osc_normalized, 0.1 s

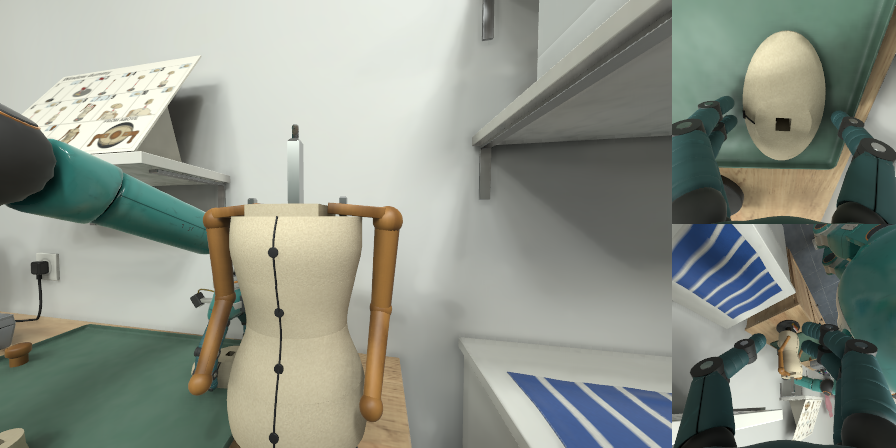R 210 -350 1196, 24 45 -86, -87 50 2, 39, tips 0 -29 145, 12 27 147, -12 27 147. L 603 308 827, 0 0 -100, 100 -2 0, 108, tips 0 63 146, 12 -62 147, -12 -62 147. Base. Head 10 2. Camera 198 16 1114, 98 18 -3, 18 -98 0

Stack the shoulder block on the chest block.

[0.000, 0.000, 0.000, 0.000, 0.000, 0.000, 0.38, 0.000, 0.000, 0.000, 0.000, 0.000, 0.000, 0.000, 0.000, 0.000, 0.000, 0.000, -0.006, 0.000, 0.000, 0.000, -0.71, 0.000, 0.000, 0.000, 0.000, 0.000, 0.000, 0.000, 0.000, 0.000, 0.000, 0.000, 0.000, 0.000, 0.000]
